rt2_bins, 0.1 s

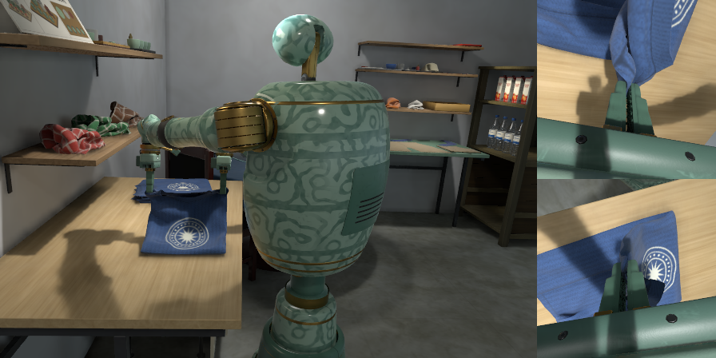R 425 -58 979, -14 16 -98, -69 69 21, 5. L 596 124 980, -14 14 -98, -70 69 20, 4. Base. Camera -587 876 1397, 63 -73 -26, -75 -66 5

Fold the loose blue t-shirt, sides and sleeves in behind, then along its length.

0 128 128 128 128 128 128 255 128 128 128 128 128 128 240 135 123 128
